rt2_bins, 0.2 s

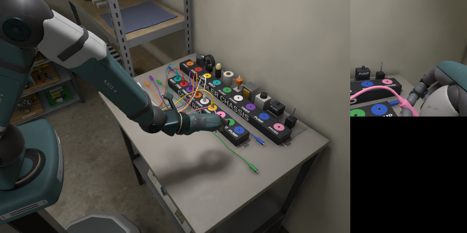R 643 -72 962, 56 27 -78, 72 -62 30, 0, tips 18 36 105, 19 56 108, 6 45 63. Base. Camera 349 -540 1537, 23 69 -69, 92 -38 -8

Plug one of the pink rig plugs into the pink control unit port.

0 143 145 128 153 117 120 255 128 127 129 128 130 129 128 128 128 128 128 128
